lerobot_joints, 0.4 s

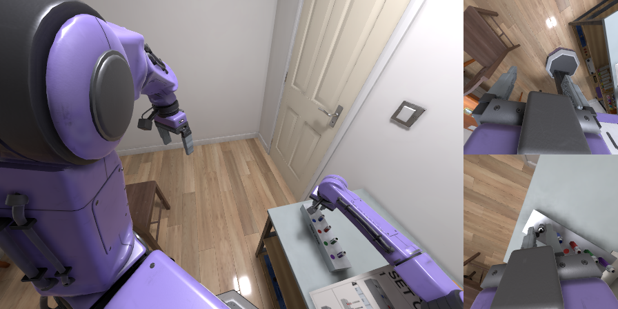R joints 67 22 102 71 -101 -91 90, 637 -114 110, 31 -7 -95, -22 -97 0, 23. L joints 170 -14 -38 113 42 -81 -21, 382 411 422, 0 0 -100, 0 -100 0, 94. Torso joints 796. Base. Camera 121 42 758, 63 37 -68, 51 -86 0
{"right_j1.pos": 66.7, "right_j2.pos": 21.7, "right_j3.pos": 101.5, "right_j4.pos": 70.8, "right_j5.pos": -100.6, "right_j6.pos": -91.4, "right_j7.pos": 90.4, "right_grip.pos": 25, "left_j1.pos": 169.7, "left_j2.pos": -13.8, "left_j3.pos": -38.2, "left_j4.pos": 113.0, "left_j5.pos": 41.6, "left_j6.pos": -80.9, "left_j7.pos": -20.9, "left_grip.pos": 100, "t1.pos": 796.3, "forward.pos": 0.0, "left.pos": 0.0, "turn_left.pos": 0.0}

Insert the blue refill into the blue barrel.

{"right_j1.pos": 72.6, "right_j2.pos": 23.7, "right_j3.pos": 105.5, "right_j4.pos": 76.4, "right_j5.pos": -91.4, "right_j6.pos": -103.6, "right_j7.pos": 95.3, "right_grip.pos": 25, "left_j1.pos": 169.7, "left_j2.pos": -13.8, "left_j3.pos": -38.2, "left_j4.pos": 113.1, "left_j5.pos": 41.6, "left_j6.pos": -80.8, "left_j7.pos": -21.0, "left_grip.pos": 100, "t1.pos": 796.7, "forward.pos": 0.2, "left.pos": 0.0, "turn_left.pos": 0.0}
